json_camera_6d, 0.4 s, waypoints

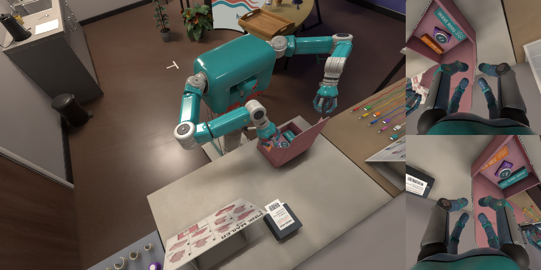R 321 31 892, 54 60 60, 80 -59 -12, 30, tips 0 -22 123, 22 0 123, 0 22 123, -21 0 123. L 595 -123 959, 4 88 47, 81 -30 51, 30, tips 0 22 123, 21 0 123, 0 -22 123, -22 0 123. Base. Camera 1035, -11 -56 -82
{"right": {"position": [0.321, 0.031, 0.892], "rotation": [-0.282, -0.539, 0.794, 0.796, -0.593, -0.120], "gripper": 0.030, "thumb": [0.000, -0.022, 0.123], "index": [0.022, 0.000, 0.123], "middle": [0.000, 0.022, 0.123], "ring": [-0.021, 0.000, 0.123]}, "left": {"position": [0.595, -0.123, 0.959], "rotation": [-0.589, -0.359, 0.724, 0.807, -0.300, 0.508], "gripper": 0.030, "thumb": [0.000, 0.022, 0.123], "index": [0.021, 0.000, 0.123], "middle": [0.000, -0.022, 0.123], "ring": [-0.022, 0.000, 0.123]}, "base": [0.000, 0.000, 0.000]}

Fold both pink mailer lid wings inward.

{"right": {"position": [0.311, 0.024, 0.903], "rotation": [-0.379, -0.548, 0.746, 0.776, -0.628, -0.068], "gripper": 0.043, "thumb": [0.000, -0.030, 0.123], "index": [0.030, 0.000, 0.123], "middle": [0.000, 0.030, 0.123], "ring": [-0.029, 0.000, 0.123]}, "left": {"position": [0.596, -0.125, 0.946], "rotation": [-0.500, -0.417, 0.759, 0.866, -0.239, 0.439], "gripper": 0.030, "thumb": [0.000, 0.022, 0.123], "index": [0.022, 0.000, 0.123], "middle": [0.000, -0.023, 0.124], "ring": [-0.021, 0.000, 0.123]}, "base": [0.000, 0.000, 0.000]}
